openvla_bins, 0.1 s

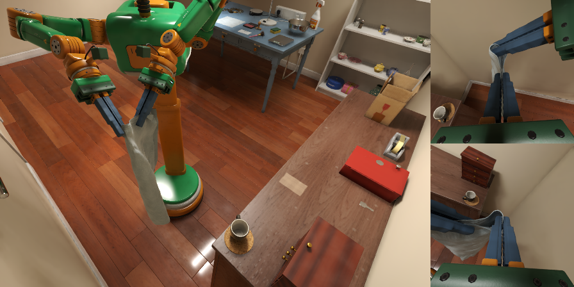R -224 -31 515, 53 85 3, -53 36 -77, 2. L -201 -58 565, -38 92 -8, -90 -35 27, 3. Camera 1554, 5 -69 -72

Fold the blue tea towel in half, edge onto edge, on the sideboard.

128 128 128 128 128 128 0 128 128 128 128 128 128 0
